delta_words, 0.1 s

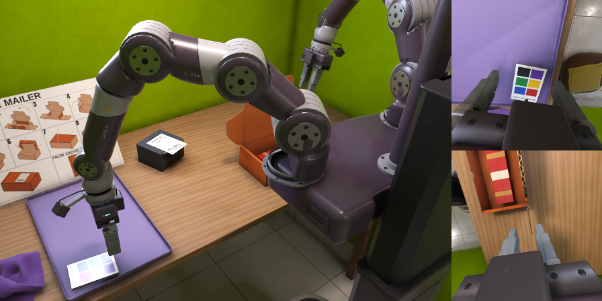R 294 560 1230, -22 96 -15, -57 0 82, 30. L -267 696 656, 0 100 1, 46 0 -89, 91. Base. Camera 790, 1 56 83, 100 -2 0

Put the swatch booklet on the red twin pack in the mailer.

R right 0 tipaway 0 L left 32 down 3 near 33 tipaway 0 B500500500
